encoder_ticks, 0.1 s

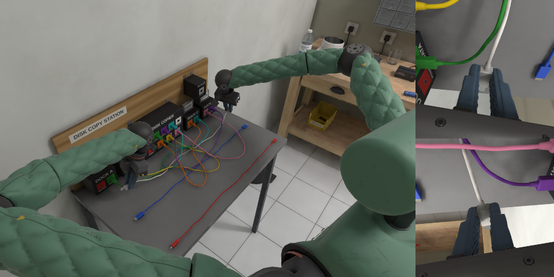R joints 107 32 -122 85 -94 75 -69, 931 -254 66, 18 -30 -94, 85 52 0, 14. L joints 108 51 -118 113 -93 91 -19, 705 326 66, -6 34 -94, -98 -19 0, 14. Torso joints 591. Camera -11 442 875, 64 -40 -65, -50 -86 3
3263,2416,658,3018,983,2901,1261,14,3273,2626,702,3330,993,3087,1827,14,591

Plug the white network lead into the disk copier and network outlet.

3278,2426,672,3036,978,2887,1165,0,3284,2604,718,3327,986,3089,1739,0,590
